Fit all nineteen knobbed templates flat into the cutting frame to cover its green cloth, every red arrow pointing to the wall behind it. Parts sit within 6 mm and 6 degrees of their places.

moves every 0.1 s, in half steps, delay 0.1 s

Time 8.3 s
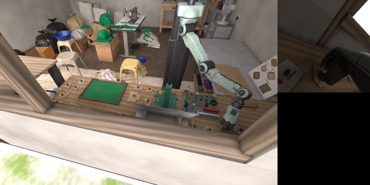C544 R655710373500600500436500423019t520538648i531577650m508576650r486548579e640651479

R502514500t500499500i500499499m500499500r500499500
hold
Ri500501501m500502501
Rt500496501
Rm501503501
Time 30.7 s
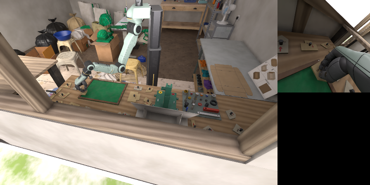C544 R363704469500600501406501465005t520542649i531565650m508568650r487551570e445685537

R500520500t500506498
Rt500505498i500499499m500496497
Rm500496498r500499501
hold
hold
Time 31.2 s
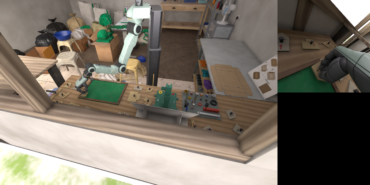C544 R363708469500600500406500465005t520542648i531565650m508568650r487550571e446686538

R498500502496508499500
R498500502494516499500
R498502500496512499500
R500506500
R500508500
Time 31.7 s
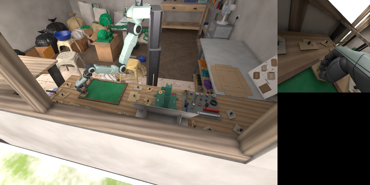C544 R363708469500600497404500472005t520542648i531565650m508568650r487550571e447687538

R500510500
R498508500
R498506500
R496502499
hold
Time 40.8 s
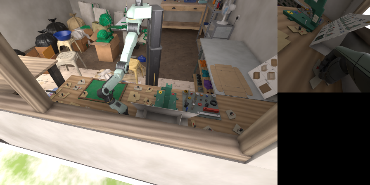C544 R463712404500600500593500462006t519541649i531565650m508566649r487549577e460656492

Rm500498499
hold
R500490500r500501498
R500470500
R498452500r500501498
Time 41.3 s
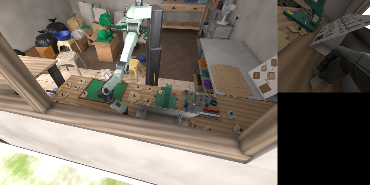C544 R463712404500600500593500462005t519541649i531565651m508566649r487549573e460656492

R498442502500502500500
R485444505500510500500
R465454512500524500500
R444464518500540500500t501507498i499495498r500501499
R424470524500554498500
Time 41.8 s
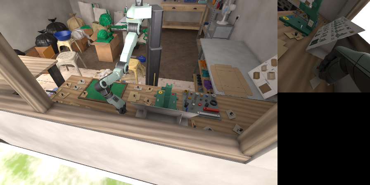C544 R459698405500600500589500454005t519541648i531565651m508566649r487550571e458658494

R413472529500562498500r500501499
R409474528502564500500m500498499r500500499
R409476528502566500500
R409474528500566500500
R407474529500566502500
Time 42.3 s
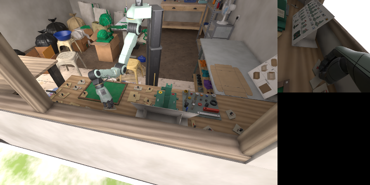C544 R436690412501600500549500413005t519541648i532564650m508566649r487551570e452669506

R407474529502566502500
R407476529502568502500
R407474527500568502500
R412476526500562502500
R418478523502558502500
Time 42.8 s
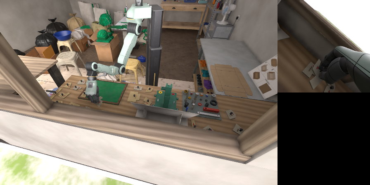C544 R410682421501600499486499401005t519541648i532564650m508566649r487551570e447672512

R431480520502550502500
R448484517502538502500
R468490510502524502500
R487496504
hold
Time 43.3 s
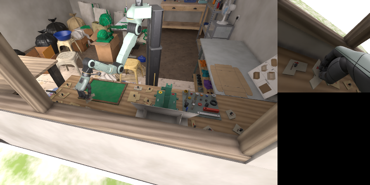C544 R393678426500600500447500415005t519541648i532564650m508566649r487551570e444670512

hold
R500500500
hold
B500500498
B500500489
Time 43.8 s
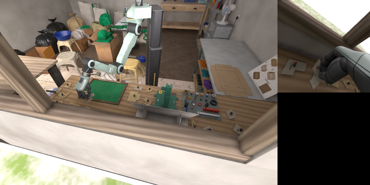C544 R393678426500600500446500416005t519541648i532564650m508566649r487551570e444670512

B500500476
R498500502 B500500464
R497500504 B500500455
R497498504 B500500448
B500500443
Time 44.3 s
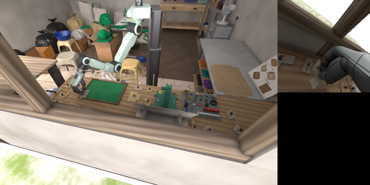C544 R375678441499600500436500423005t519541648i532564650m508566649r487551570e438670519

B500500442
B500500443
B500500447
B500500453
B500500462
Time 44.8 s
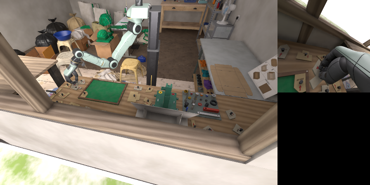C544 R349678472500600500422500438005t519541648i532564650m508566649r487551570e427670535

B500500473
R502500498t502507498 B500500485
R503500496 B499500495
B493500500
B485500501
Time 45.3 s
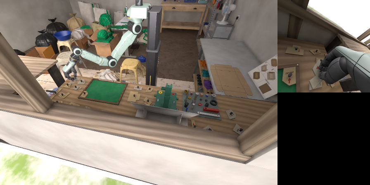C544 R342678484500600500417500444005t520541648i532564650m508566649r487551570e424670542

B478500501
B471500500
B463500500
B457500500
B452500500
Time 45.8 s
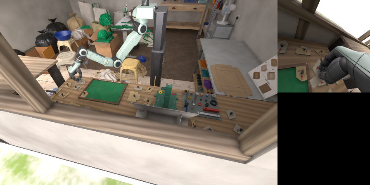C544 R357678480500600500417500444005t520541648i532564650m508566649r487551570e437670539

B447500500
B443500500
B441500500
B439500500
B438500500
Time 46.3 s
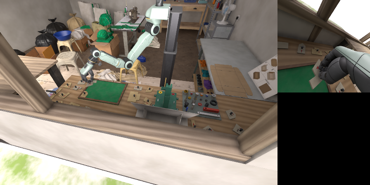C544 R388678472500600500417500444005t520541648i532564650m508566649r487551570e466670531

B439500500
B441500500
B444500500
B447500500
B451500500
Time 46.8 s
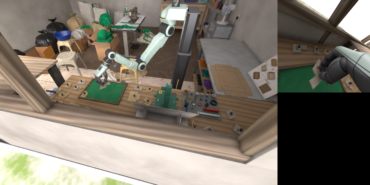C544 R420678464499600500417500444005t520541648i532564650m508566649r487551570e498670523

B457500500
B463500500
B470500500
B477500500
B485500500
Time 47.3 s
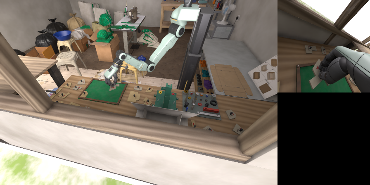C544 R440678459499600500417500444005t520541648i532564650m508566649r487551570e521670518

B493500500
hold
hold
hold
hold
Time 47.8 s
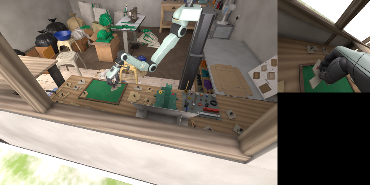C544 R442678459500600500417500444005t520541648i532564650m508566649r487551570e524670517

R496502509500512500500
R490508522500524500500
R483514536500538500500
R477518547500550500500
R474520552500560500500
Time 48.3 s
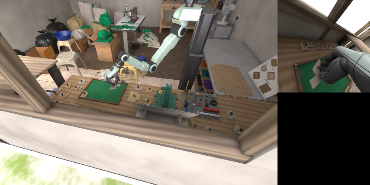C544 R440680465500600500407500464005t520541648i532564650m508566649r487551570e526672518

R471522558500566500500
R471524560502566500500
R471522560502566500500
R471522560502568500500
R469522559502568502500
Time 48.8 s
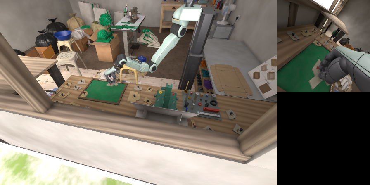C544 R432686481500600499403501525005t520541648i532564650m508566649r487551570e526672518

R469522559502568502500
R471522560502568500500
R471522560502566500500
R471522558502564500500
R474518552502558500500
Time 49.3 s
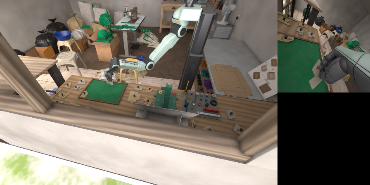C544 R423693497500600500438500578005t520541648i532564650m508566649r487551570e518664517

R480514543502546500500
R486510530500534500500
R490504521500524500500
R494500509
R500500502
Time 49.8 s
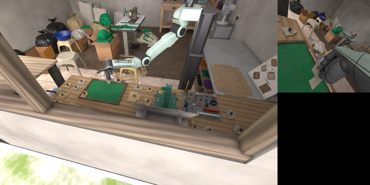C544 R419696506500600500469500595005t520541648i532564650m508566649r487551570e509652517

R500500500500500500500
hold
hold
R500514500
R502528500
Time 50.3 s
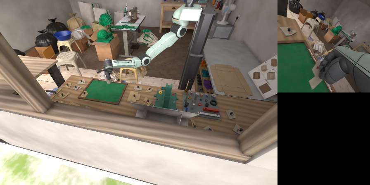C544 R419697506500600500469500595005t520541648i532564650m508566649r487551570e508651517

R502538500
R500540500
R500536500
R500526500
R500512500
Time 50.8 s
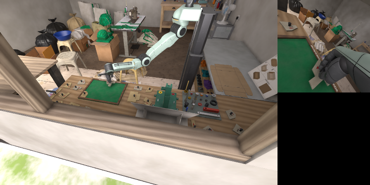C544 R419707506500600500469500595005t520541648i532564650m508566649r487551570e509652517

hold
hold
R506500503499498504500
R507500503499498506500
R506502501
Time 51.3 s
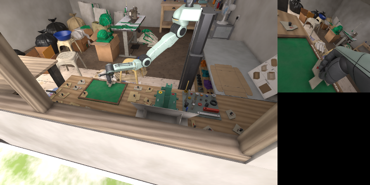C544 R419708507498600500468499595005t520541648i532564650m508566649r487551570e510655518

R502504500
R500510500
R500512500
R502508502
R501504504
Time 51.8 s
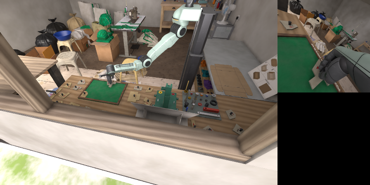C544 R420710507497600500469499595005t520541648i532564650m508566649r487551570e512657518

R501504504
hold
R500502500
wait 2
Rt501505499
Rt500502500i499499500m500499500
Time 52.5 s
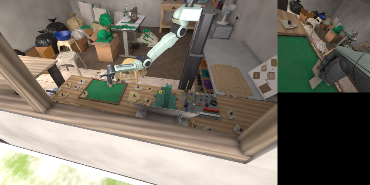C544 R420711507497600500468499595005t520541648i532564650m508566649r487551570e512658519

Rt500499500i500501500m500501500
hold
Rt500499500i500501500m500501500
Ri500501500m500501500
Rt500497500i500503500m500504500
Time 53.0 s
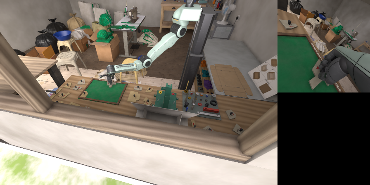C544 R420711507497600500468499595008t519539649i532566651m508567649r487551570e512658519

hold
Ri500503500m500504500r500499502
Rt501500500i499505500m500503500r500498505
R500498500t500501500r500499506
R500480500501500496500t500497500i499507499m500505500r500499506
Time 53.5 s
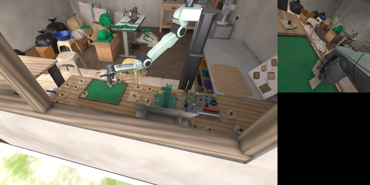C544 R420711507497600500468499595016t519536649i531570651m508572649r487550572e512658519

R502462498501498494500i500506499m500505500r500499505
R509454494501496496500
R521460486500490500500r500500502
R540472471500482500500
R557486458500474498500
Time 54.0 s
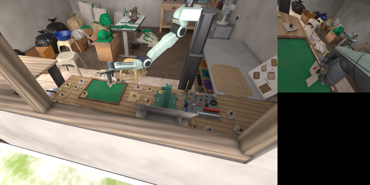C544 R422702506499600500465500594025t519534649i531578650m508578649r487548579e513658518

R571494448500466500500
R583500438500460500500
R590504433500458498500
R594504430500454498500
R597504427500452498500
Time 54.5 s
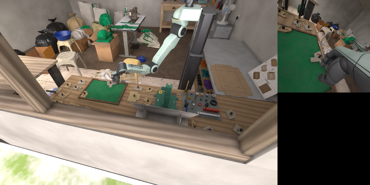C544 R442700491499600500436500577025t519534649i531578650m508578649r487548580e530675516

R597504427500452498500
R597504429500450500500
R597504429500450500500
R590502433500452498500
R578502441500458498500
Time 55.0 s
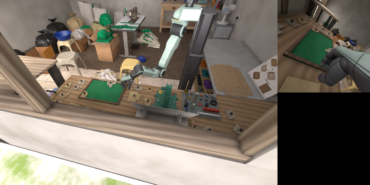C544 R469700471499600500408499540025t519534649i531578650m508578649r487548580e550687517

R561504455498468498500
R543504467498476498500
R526500480498486498500
R512500492500494498500
hold
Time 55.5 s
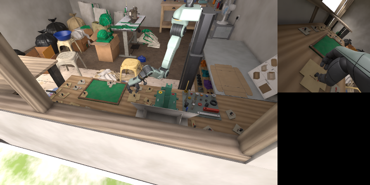C544 R484700460499600500401499513025t519534649i531578650m508578649r487548580e558690518

hold
hold
R500516502t500503500i500498500m500498500
R500532502i499500500m500499500
R500542500t501507499i500498500m500498500r500500497
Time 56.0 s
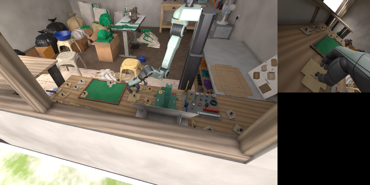C544 R484702460500600500401500512024t519534649i531578650m508577649r487548580e559690518

R500544500t500501500r500500501
R502538500t500502500i501500500r500500501
R500524500t500504499i500498500m500498499r500500498
R500512500t500499500i500499500m500500501r500500501
Rm500501501r500500501
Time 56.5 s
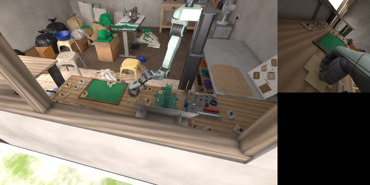C544 R484712460500600501401500512017t520539648i531576650m508575649r487548579e561693522

Rt500496501
Rt500499501m500498500
Rt500503501i500496501m500495500
Rt500504500i500496500m500494499
Rt500506500i500495500m500494500
